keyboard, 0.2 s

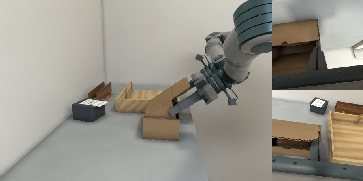R 162 304 1032, -80 59 11, 14 1 99, 2. L 134 302 831, -80 59 11, -12 2 -99, 2. Base. Camera 415, 0 26 97, 100 1 0

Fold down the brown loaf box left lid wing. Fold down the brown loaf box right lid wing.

R> z32 L> z32
